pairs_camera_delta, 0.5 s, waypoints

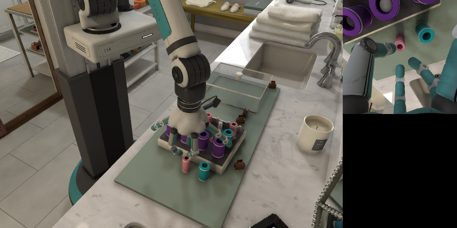R 44 95 775, 0 77 63, -30 60 -74, 32, tips 0 -24 146, 112 -36 129, 14 20 146, -14 20 146, -112 -36 130. Base. Camera 672, 0 -78 -62

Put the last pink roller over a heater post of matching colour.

position x=+1 y=+32 z=+27 rotation rx=-0.6 ry=-1.7 rz=-1.3 thumb thumb_x=+0 thumb_y=+0 thumb_z=+0 index index_x=+1 index_y=+0 index_z=+0 middle middle_x=-1 middle_y=+0 middle_z=+0 ring ring_x=+0 ring_y=+0 ring_z=+0 little little_x=+0 little_y=+0 little_z=+0 | base forward=+0 left=+0 turn_left=+0.0
